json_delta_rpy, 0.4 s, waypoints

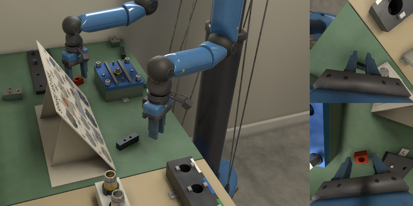R 448 -187 887, 0 0 -100, 95 32 0, 60. L 362 320 952, 0 0 -100, 86 50 0, 27. Base. Camera 829 1117 1711, -41 -71 -58, -88 47 4

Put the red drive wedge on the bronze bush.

{"right": {"position": {"x": 0.1, "y": 0.0, "z": -7.3}, "rotation": {"roll": 0.0, "pitch": -0.1, "yaw": 0.0}}, "left": {"position": {"x": 0.1, "y": -0.1, "z": 0.2}}, "base": {"forward": 0.1, "left": 0.0, "turn_left": 0.0}}
